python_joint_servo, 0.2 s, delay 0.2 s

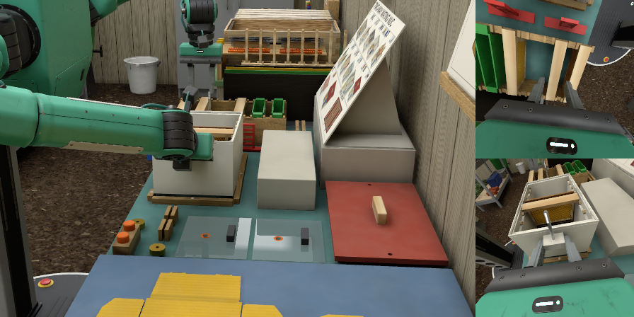R joints 93 77 -112 117 -35 46 -84, 462 -239 893, 0 86 -51, 100 0 0, 40. L joints 120 51 -122 132 -82 72 -16, 423 216 913, 0 0 -100, -100 -1 0, 42. Torso joints 554. Base. Camera 652 -1400 1344, -8 93 -36, 100 8 0
right.servo_j([1.624, 1.341, -1.950, 2.045, -0.611, 0.800, -1.470])
right.gripper.move(0.040)
left.servo_j([2.086, 0.896, -2.135, 2.301, -1.425, 1.251, -0.273])
left.gripper.move(0.042)
torso.move(0.554)
base.move(0.000, 0.000, 0.000)

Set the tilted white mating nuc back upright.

right.servo_j([1.599, 1.341, -1.959, 2.029, -0.567, 0.792, -1.529])
right.gripper.move(0.028)
left.servo_j([2.086, 0.897, -2.136, 2.303, -1.426, 1.250, -0.271])
